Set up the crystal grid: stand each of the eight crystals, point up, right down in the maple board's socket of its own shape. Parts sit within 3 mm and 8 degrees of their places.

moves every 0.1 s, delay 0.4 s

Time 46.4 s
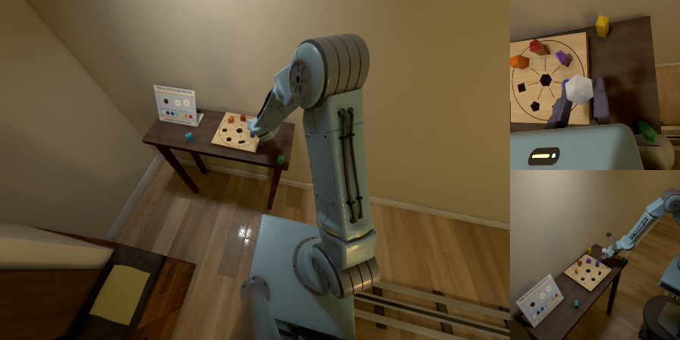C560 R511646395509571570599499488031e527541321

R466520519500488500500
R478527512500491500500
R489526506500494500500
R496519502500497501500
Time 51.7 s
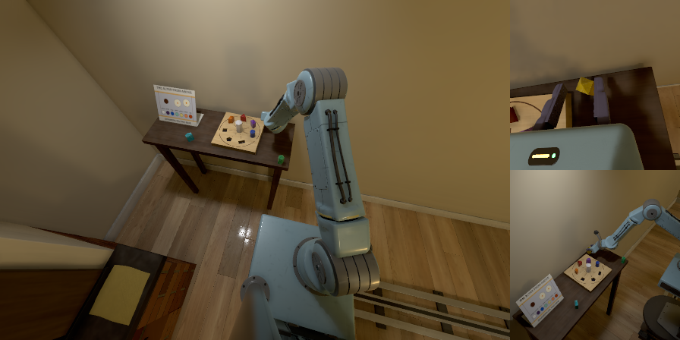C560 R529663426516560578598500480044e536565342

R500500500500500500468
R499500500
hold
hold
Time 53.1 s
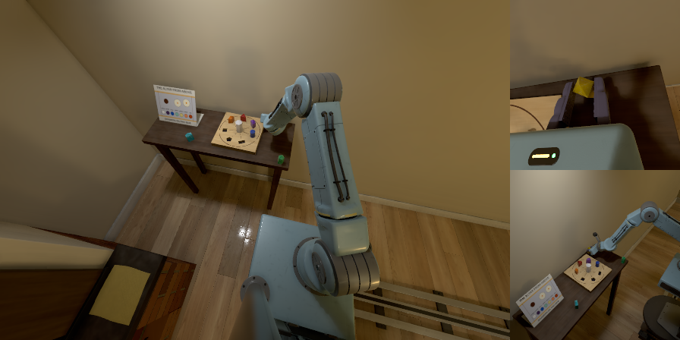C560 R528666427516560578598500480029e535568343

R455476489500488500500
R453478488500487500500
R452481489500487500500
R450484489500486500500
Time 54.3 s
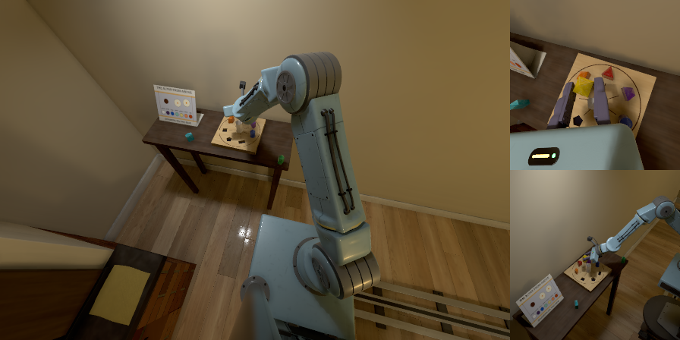C560 R477639415478560577596499529029e522551329

R496525499500496501500e509522517
R499516500e510515512
R501507500e506507506
hold
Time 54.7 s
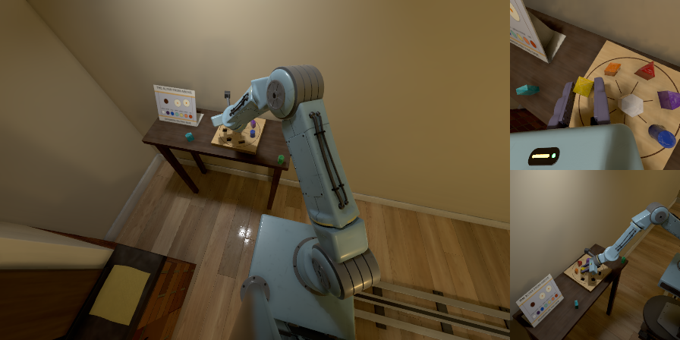C560 R463650411467560572590499543029e519560334

hold
hold
R500503500
R500506500499500499500
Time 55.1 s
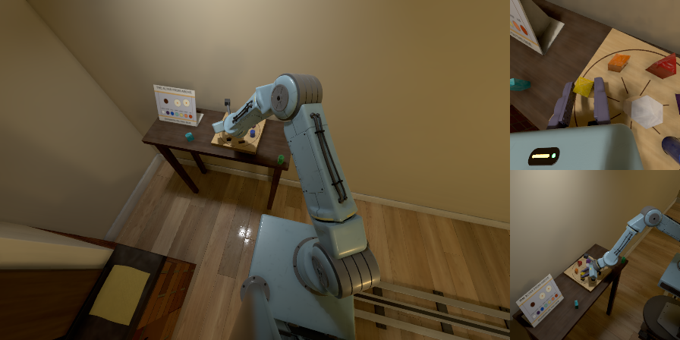C560 R462657411463560571589499546029e522567339

R500507500
R500506500
R500507500
R500507500
R500507500
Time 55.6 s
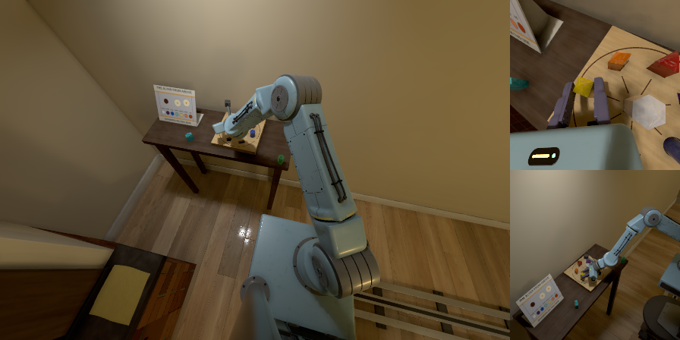C560 R462659411464561571589499546029e522567340

R500506500
hold
hold
R500502500500500500514
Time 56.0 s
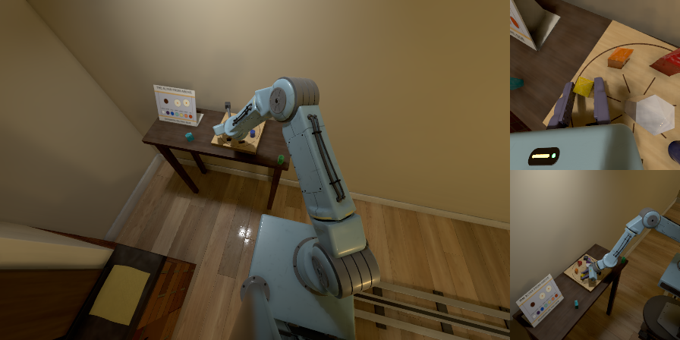C560 R462662411464561570589499546029e521570341

hold
R500501500
hold
R500498500
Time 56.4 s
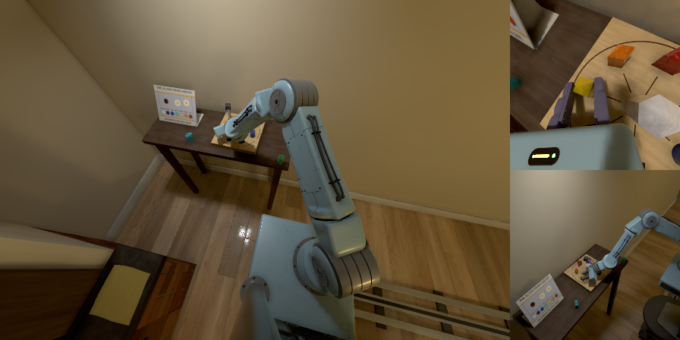C560 R461663411464561571589499546029e522571341

R501491501
R502482501
R498474499499500500500
R490471496498499499500
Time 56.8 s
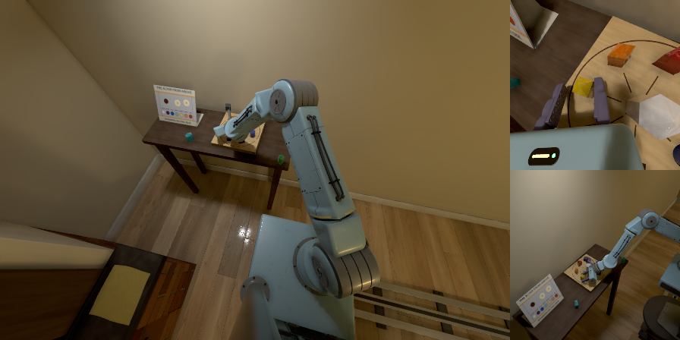C560 R462664411464561571589499546043e522571342

R477474492498497499500
R468482489498496499500
R460493487497495498500
R454501484496494498503
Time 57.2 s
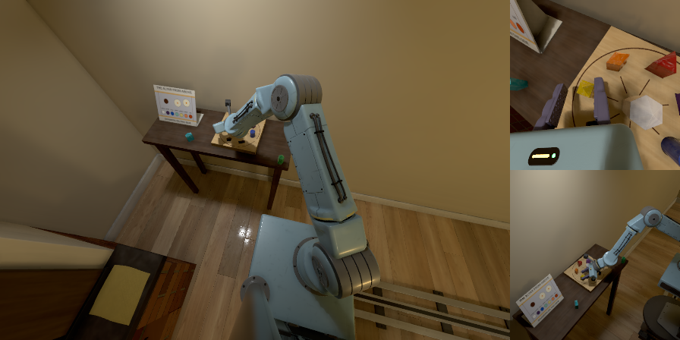C560 R462657411464561570589499546043e522566339

R452507484496494498500
R454510484496495498500
R456512486497495498500
R461513488498496498500
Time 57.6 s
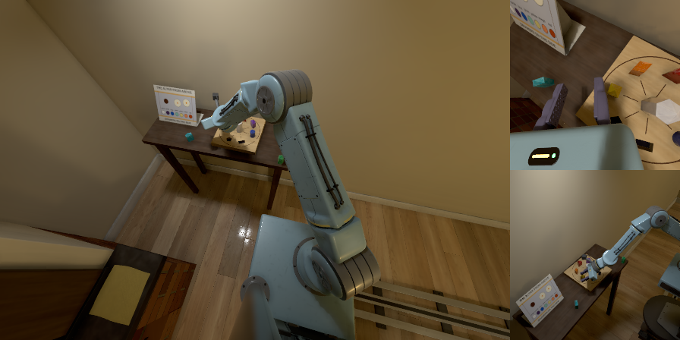C560 R449649407461564566586499551043e511561331

R472513493499497499500
R482511496499498499500
R494507500
R497503499
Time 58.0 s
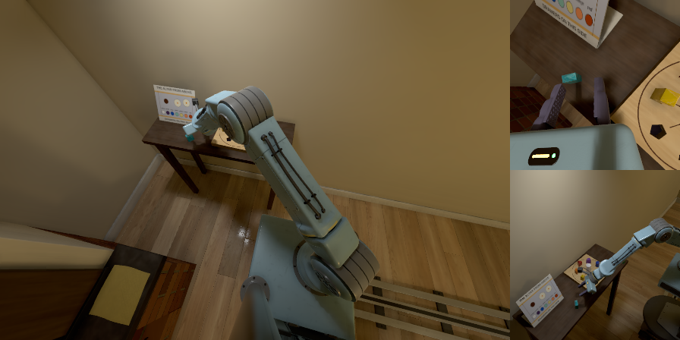C560 R429653401458569559581500558046e490566321

hold
hold
R499508502
R497516505
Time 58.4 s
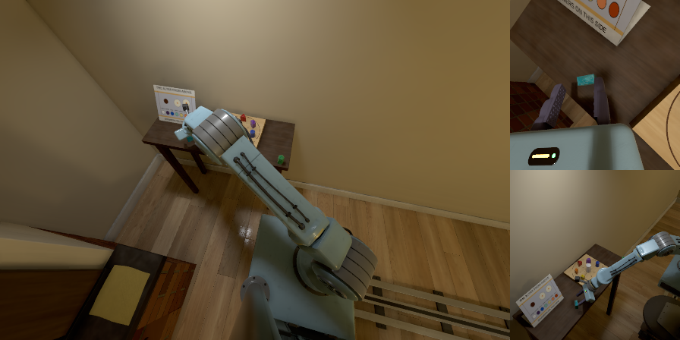C560 R420658398458571556579500561046e479574314

R495523506
R494523505
R496519504
R497513502
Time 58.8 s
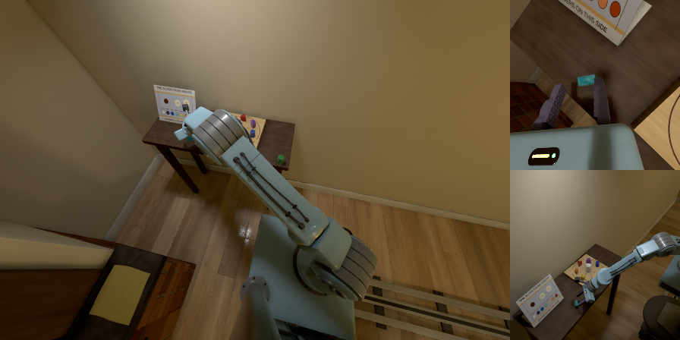C560 R420659399458571556580500561046e479575315

R497505500
R499502500
hold
R500500500500501501476
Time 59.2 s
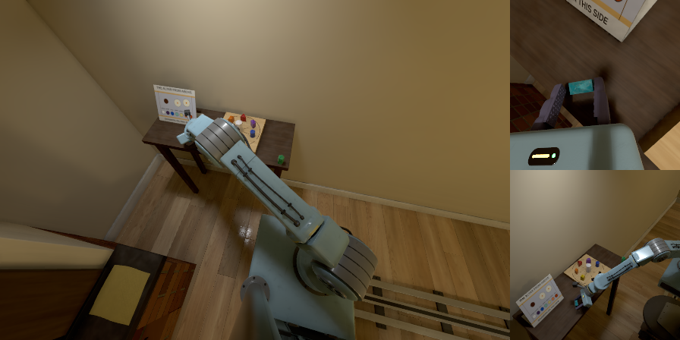C560 R418669401458571556580500560046e477584318

hold
R500500500500500500500
hold
hold
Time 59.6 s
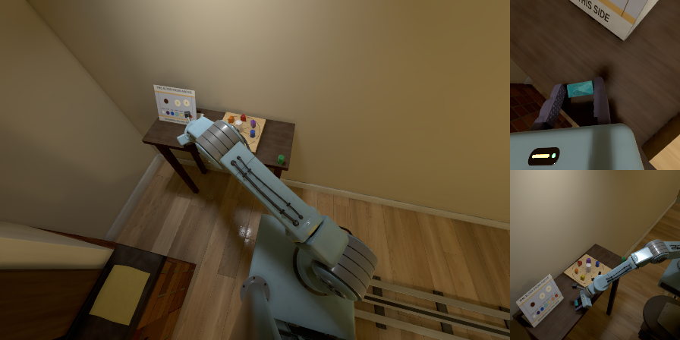C560 R417670401458571556580500560046e477585318

hold
hold
hold
R502491500
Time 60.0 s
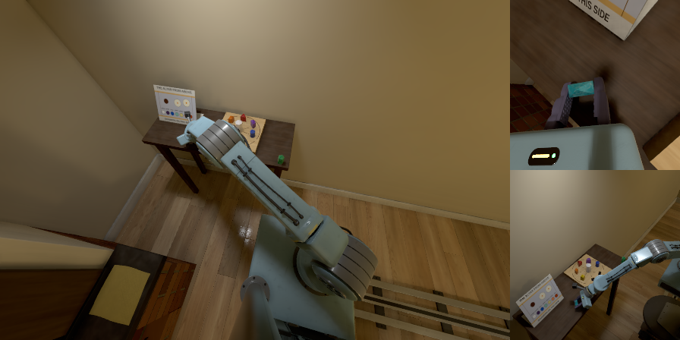C560 R417670401457571556580500560031e477585319

R506483499500501500500
R520479498500504500500
R534482496500506500500
R547485495500508500500e541461517
R553488493500510499500e541465513
R554492491500511499500e538470509
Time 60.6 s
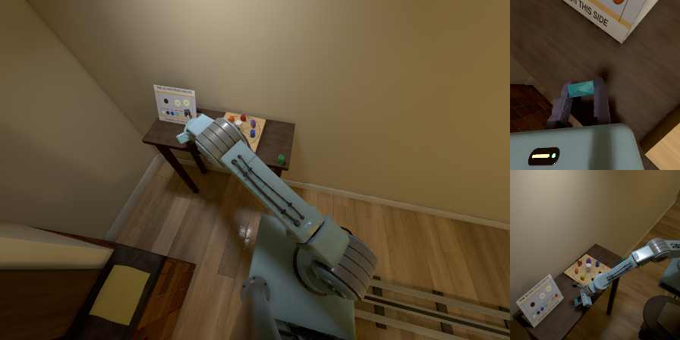C560 R419666401458571557580500560031e478582318

R556494492499512500500e534474506
R555496493499512500500
R556497493500512499500
R557499492500512499500
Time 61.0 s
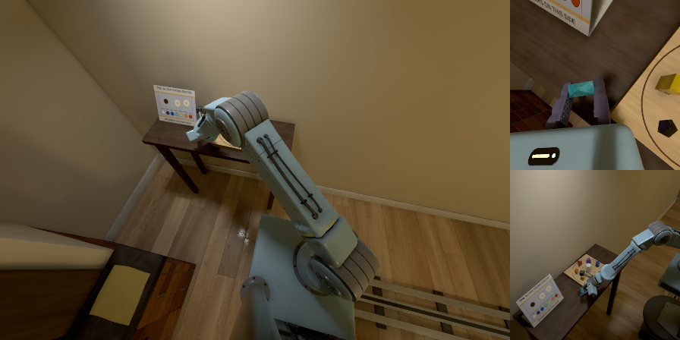C560 R436660399465571562587499550031e493566324

R556499492500511500500
R551501493499509500500
R542503495499507499500
R527507496500505499500
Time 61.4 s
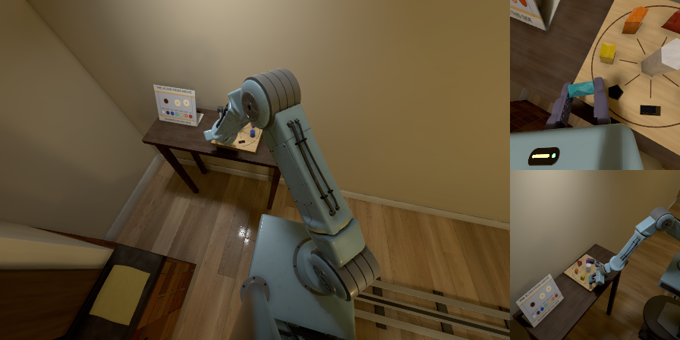C560 R460657395476571566594499534031e507556325

R514510498
R505507500
R501502500
hold
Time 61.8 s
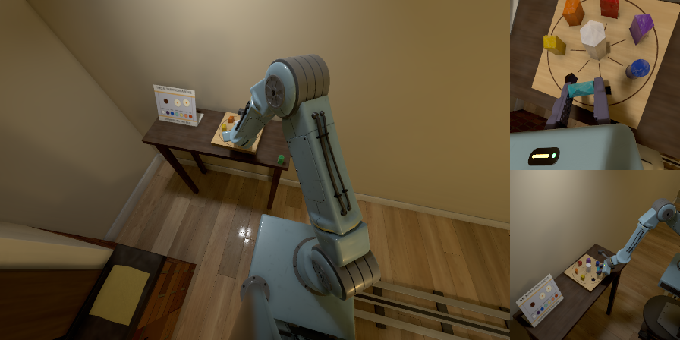C560 R482657392486571569598499521031e518551326

R500500500
R500501500
R500505499501501501500
R500508499
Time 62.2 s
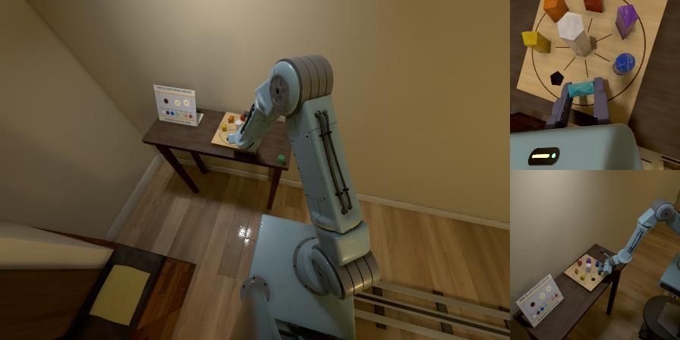C560 R486660391488571569598498519031e520552328

R500509499501500501500
R500507500
R500507500
R500507500
R500507500
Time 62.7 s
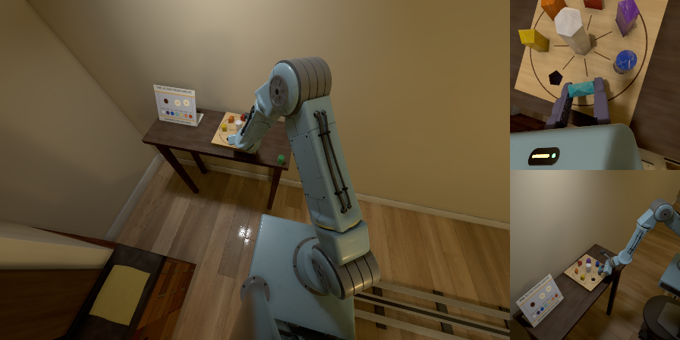C560 R486662391488571570598499518031e520553329

R500506500
R500503500
hold
hold
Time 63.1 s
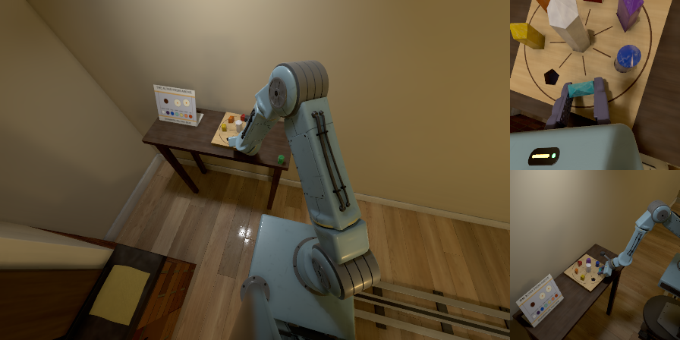C560 R486665391487570570598500519031e520556332

R500501500500500499514
hold
hold
hold
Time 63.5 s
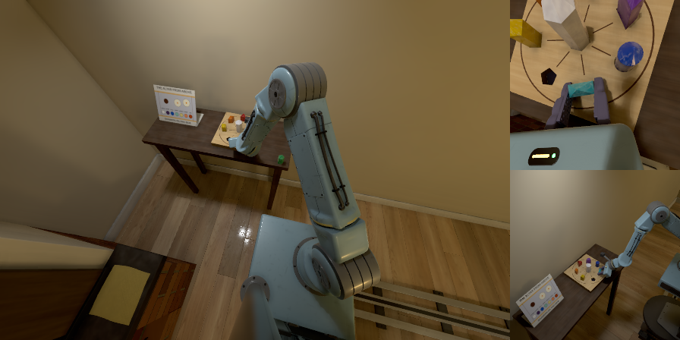C560 R486666391487570570598500519031e520557332

R501496500
R502487500
R504477500500502500500
R505471498500505501500
